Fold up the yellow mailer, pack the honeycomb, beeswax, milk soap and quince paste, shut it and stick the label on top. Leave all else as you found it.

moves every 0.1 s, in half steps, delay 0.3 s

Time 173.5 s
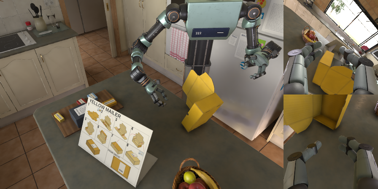C538 R532704482570558459456489411039t500469645i512525646m488525646e494665586 L629640462428511432440440553042t500530645i512471647m488471646e687682562

R547522479480536465500
R536526483484540468500
R529532486489544471500t500497501i500503501
R522538490493542474500
R513522496497526485500
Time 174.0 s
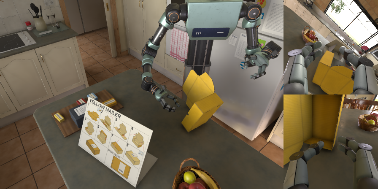C538 R546710474565521426426493433037t500473645i512526646m488526646e512677593 L629639462428511432440440553042t500530645i512471647m488471646e687682562

R504508501499510494500
hold
R498498502500500500500
hold
R504498499
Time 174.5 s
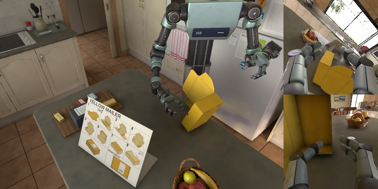C538 R548714472553513416416500446038t500472645i512527647m488527646e524681597 L629640462428511432440440553042t500530645i512471647m488471646e687682562

R516500481
R526504460
R530506451
R530506453
R526504462
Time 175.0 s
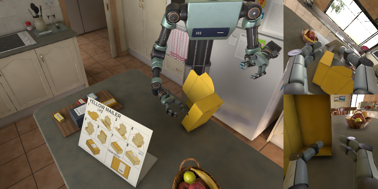C538 R551715467553513416416500446038t500472645i512527647m488527646e527683592 L629639462428511432440440553042t500530645i512471647m488471646e687682562

R522504472
R517502475
R517502477
R511500486
hold
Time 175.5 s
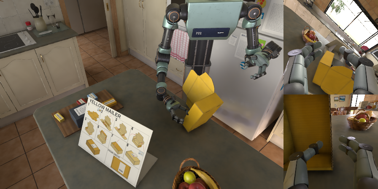C538 R557717457553513416416500446038t500472645i512527647m488527646e534685582 L629639462428511432440440553042t500530645i512471647m488471646e687682562

hold
hold
hold
hold
R498498502
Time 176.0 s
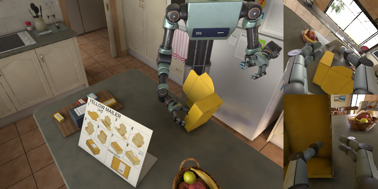C538 R558717456553513416416500446038t500472646i512527647m488527646e535685580 L629639462428511432440440553042t500530645i512471647m488471646e687682562

hold
R498498500
hold
hold
hold
Rt500505500i500495500m500496500
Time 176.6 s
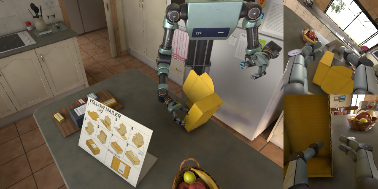C538 R558717455553513416416500446038t500472645i512527647m488527646e535685580 L629640462428511432440440553042t500530645i512471647m488471646e687682562

hold
Rt500505500i500495500m500496500
Rt500505500i500495500m500496500
Rt500505500i500495500m500496500
Rt500505500i500495500m500496500
Rt500505500i500495500m500496500
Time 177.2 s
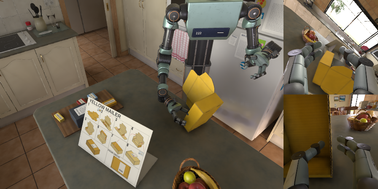C538 R558717455553513416416500446025t500479645i512521647m488522646e535685580 L629640462428511432440440553042t500530645i512471647m488471646e687682562

Rt500505500i500495500m500496500
Rt500505500i500495500m500496501
Rt500505500i500495500m500496500
Rt500505500i500495500m500495500
Rt500505500i500495500m500495500
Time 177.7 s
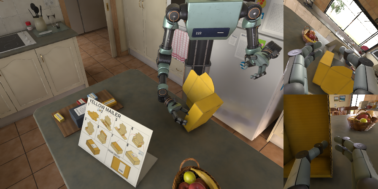C538 R558717455553513416416500446012t500486645i512514647m488517646e535685580 L629640462428511432440440553042t500530645i512471647m488471646e687682562

Rt500505500i500495500m500495500
Rt500504500i500494500m500495500
Rt500500499i500499500m500495500
Rt500499499m500495500
Rt500507497i500493497m500497498
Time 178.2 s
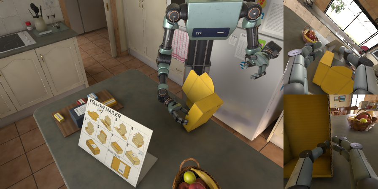C538 R558717455553513416416500446001t500492646i512509648m488510647e535685580 L629640462428511432440440553042t500530645i512471647m488471646e687682562

Rt500517492i500487494m500491495
Rt500525487i500481491m500485492
R504496499505500503500t500525486i500480490m500483492
R508492491516500509500
R511488486524500515500i500479490
R512488482523500517500m500483491
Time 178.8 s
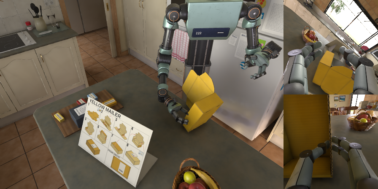C538 R558717455553514417416500446000t500493645i512508647m488508646e535685580 L629640462428511432440440553042t500530645i512471647m488471646e687682562

R512490482523500517500t500523487
R512492482525500517500
R512494482525500515500
R512494482525500515500
R512496482525500517500
